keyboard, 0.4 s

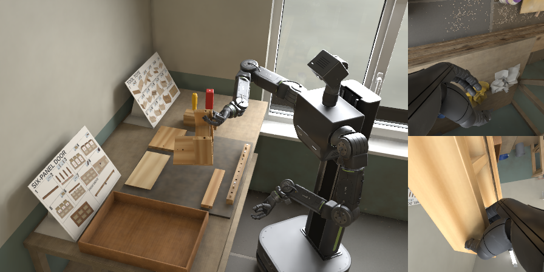R 22 993 1532, -87 -45 -21, 0 43 -90, 9, tips 12 27 104, 20 48 106, 5 48 105, -9 36 47, -18 35 43. L 257 1417 1356, -93 -7 -35, 5 -100 5, 34, tips 13 -16 104, 20 -63 105, 5 -62 105, -8 -34 56, -18 -33 50. Base. Camera 2134, 1 58 81, 100 -2 0

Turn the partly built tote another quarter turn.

R> a3 r1 s15 q15 x9 L> x1
